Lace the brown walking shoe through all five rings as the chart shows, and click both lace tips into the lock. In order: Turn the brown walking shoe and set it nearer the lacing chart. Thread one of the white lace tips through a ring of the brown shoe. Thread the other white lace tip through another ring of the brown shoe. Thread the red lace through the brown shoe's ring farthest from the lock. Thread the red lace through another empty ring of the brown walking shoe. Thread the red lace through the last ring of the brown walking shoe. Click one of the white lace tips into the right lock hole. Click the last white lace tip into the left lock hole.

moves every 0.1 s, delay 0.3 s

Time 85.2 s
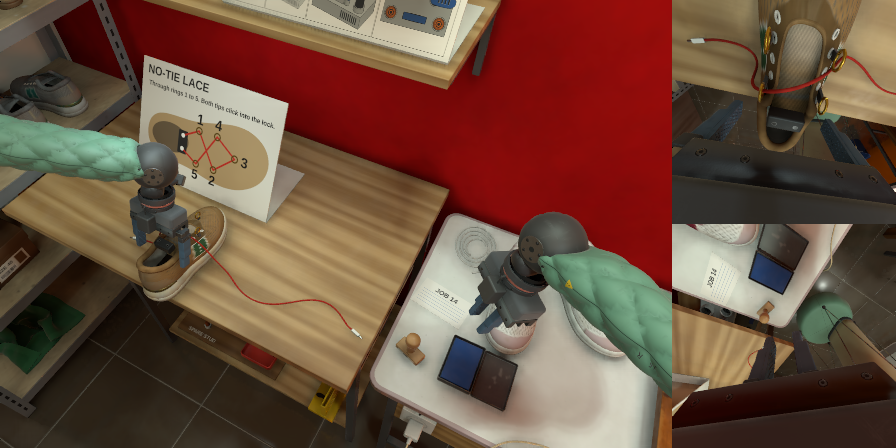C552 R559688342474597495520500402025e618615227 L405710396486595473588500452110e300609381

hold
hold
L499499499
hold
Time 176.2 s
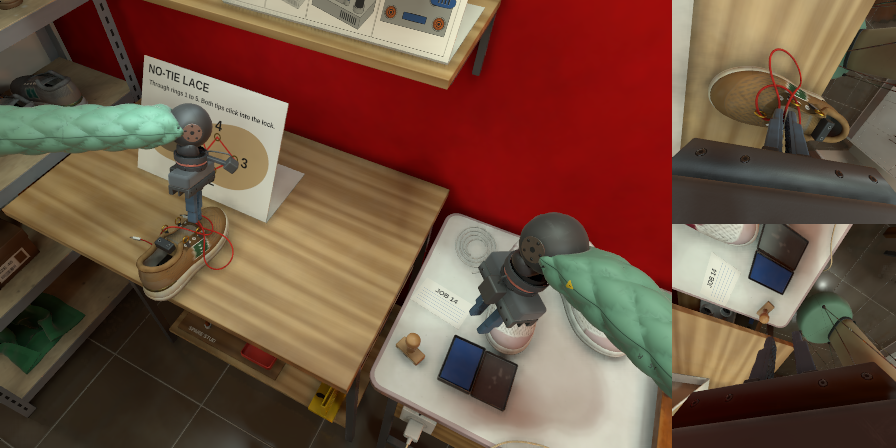C552 R559688342474596495520500402024e618616227 L419709416489593464472462412006e311628387

L494499500
hold
L499499500
hold
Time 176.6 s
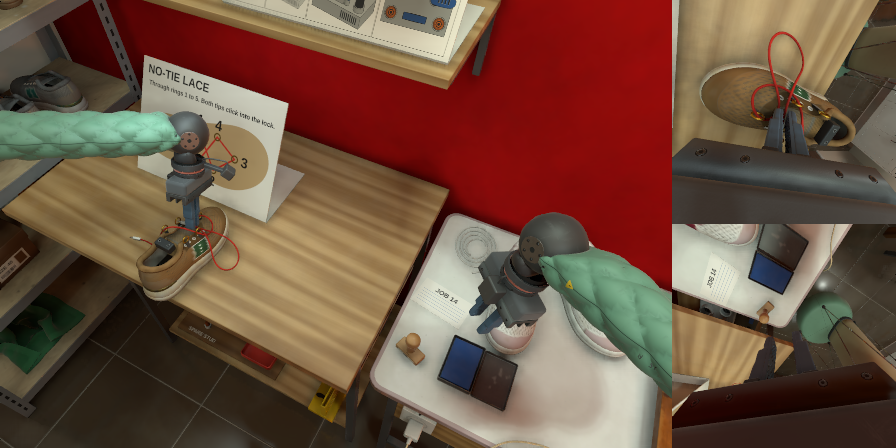C552 R559688342474596495520500402024e618616227 L417712415489593464472462412006e310628386

hold
hold
hold
hold
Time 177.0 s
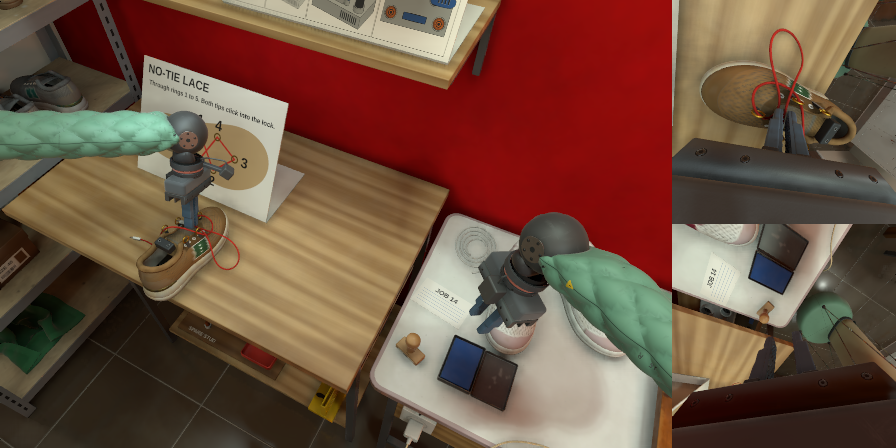C552 R559688342474596495520500402024e618616227 L416712415489593464472462412006e309628386

hold
L498498499
hold
L496498500
L495499500
L493499501
L493499501
L491499502
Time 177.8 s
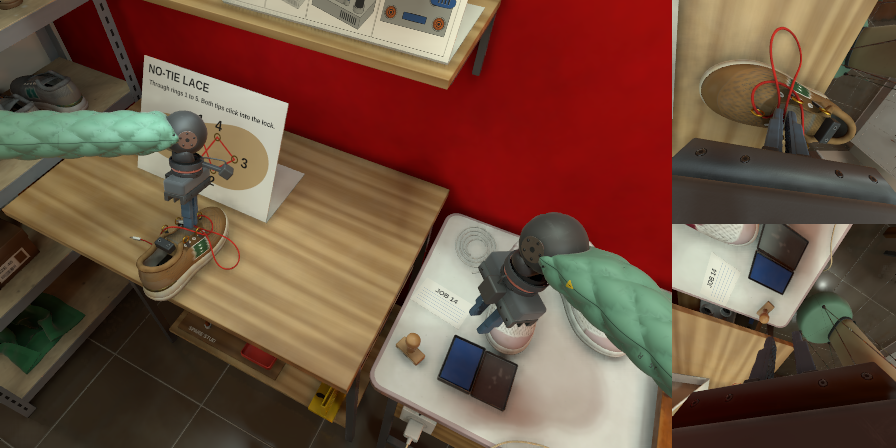C552 R559688342474596495520500402024e618616227 L416712415489593464472462412006e309628386

L490499502
hold
hold
hold
